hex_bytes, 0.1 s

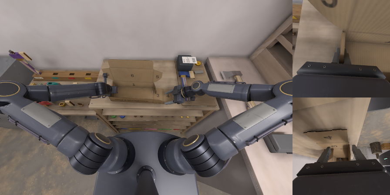R 145 652 374, -66 74 14, -13 8 -99, 70. L -247 672 459, 2 83 55, 100 1 -6, 9. Base. Head 1 60. Camera 694, 0 86 50, 100 0 0

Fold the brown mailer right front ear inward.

7818108728008008005CF800800800800800800FFF800800800800800
